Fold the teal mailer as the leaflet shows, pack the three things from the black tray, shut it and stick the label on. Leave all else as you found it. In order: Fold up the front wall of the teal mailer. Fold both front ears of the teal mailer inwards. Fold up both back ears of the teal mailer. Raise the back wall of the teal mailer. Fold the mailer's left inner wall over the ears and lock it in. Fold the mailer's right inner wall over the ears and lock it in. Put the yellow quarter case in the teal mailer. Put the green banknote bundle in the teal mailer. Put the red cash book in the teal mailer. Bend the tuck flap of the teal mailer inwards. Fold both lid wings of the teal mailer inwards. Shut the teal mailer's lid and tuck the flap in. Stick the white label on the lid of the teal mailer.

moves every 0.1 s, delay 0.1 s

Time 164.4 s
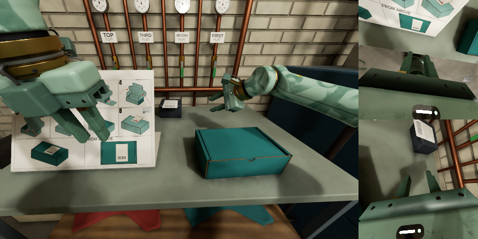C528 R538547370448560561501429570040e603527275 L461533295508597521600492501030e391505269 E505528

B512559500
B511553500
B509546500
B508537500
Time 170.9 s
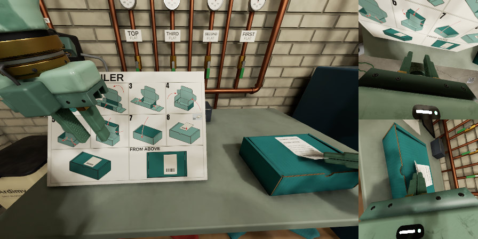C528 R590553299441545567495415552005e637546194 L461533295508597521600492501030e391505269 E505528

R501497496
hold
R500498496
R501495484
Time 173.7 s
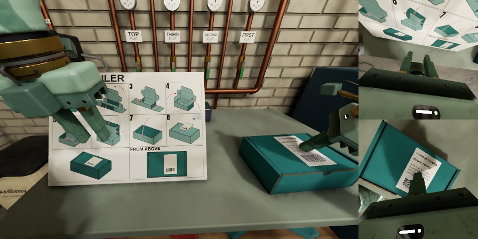C528 R589554312484590541568480570000e635534235 L461533295508597521600492501030e391505269 E505528

R498518520
R500521512
R500506503
R500492502
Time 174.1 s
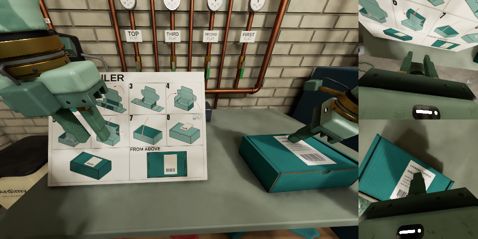C528 R589556320484590542568480570000e633535242 L461533295508597521600492501030e391505269 E505528

R501476499
R507463487
R514460474501500500500
R520466469502500501500
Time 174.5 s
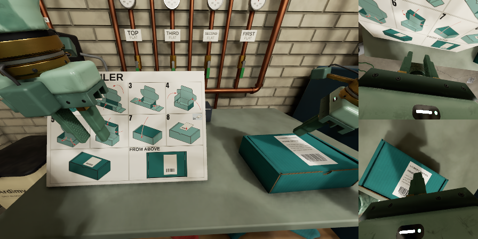C528 R591544317484590541568480570000e633530239 L461533295508597521600492501030e391505269 E505528

R523472468503500502530
R525475467504501505500
R527478465505501507500
R531481464506501507500
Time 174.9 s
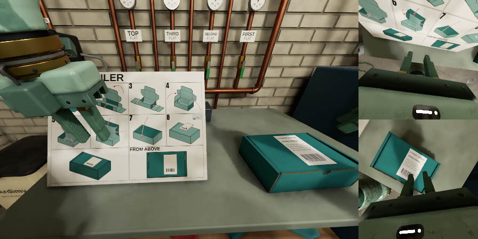C528 R601532303480586546570480568030e637531225 L461533295508597521600492501030e391505269 E505528

R530486466506501506500
R519492478504501504500
R506497492
R500500500
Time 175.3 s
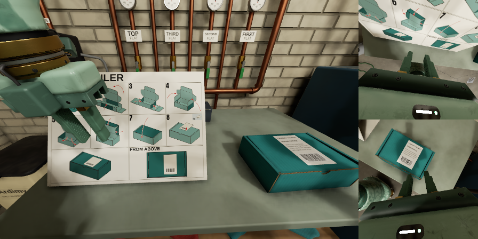C528 R610527291474581553573480566030e639535215 L461533295508597521600492501030e391505269 E505528

hold
hold
hold
hold
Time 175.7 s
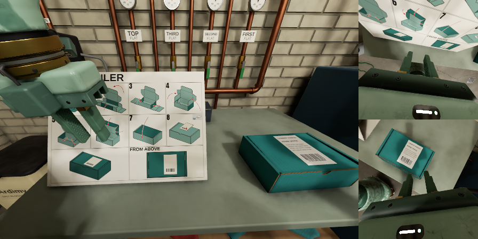C528 R610528291474581553573480566030e639535215 L461533295508597521600492501030e391505269 E505528

hold
hold
hold
hold
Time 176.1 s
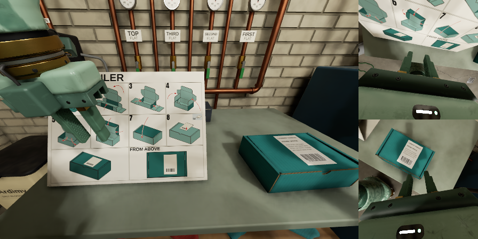C528 R610528291474581553573480566030e639535215 L461533295508597521600492501030e391505269 E505528

hold
hold
hold
hold
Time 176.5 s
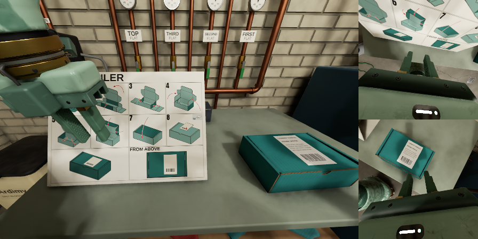C528 R610528291474581553573480566030e639535215 L461533295508597521600492501030e391505269 E505528

done
